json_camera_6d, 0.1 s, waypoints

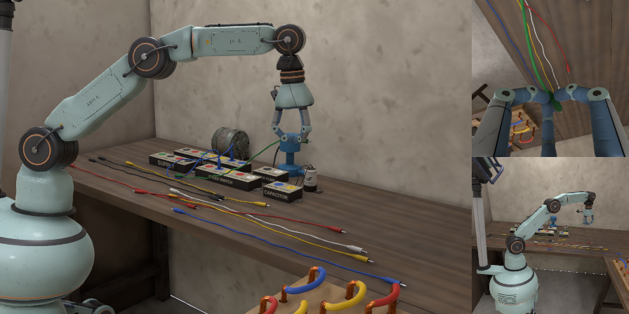R 152 -35 1349, 9 97 20, 99 -8 -7, 6, tips 0 -10 130, 12 7 132, -9 0 131. Base. Camera 560, -1 -96 -26
{"arm": {"position": [0.152, -0.035, 1.349], "rotation": [0.056, -0.210, 0.976, 0.994, -0.079, -0.074], "gripper": 0.006, "thumb": [0.000, -0.010, 0.130], "index": [0.012, 0.007, 0.132], "middle": [-0.009, 0.000, 0.131]}, "base": [0.000, 0.000, 0.000]}

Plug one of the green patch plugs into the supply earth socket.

{"arm": {"position": [0.143, -0.049, 1.331], "rotation": [0.045, -0.207, 0.977, 0.995, -0.076, -0.062], "gripper": 0.000, "thumb": [0.000, -0.004, 0.127], "index": [-0.002, -0.001, 0.123], "middle": [0.002, -0.001, 0.123]}, "base": [0.000, 0.000, 0.000]}
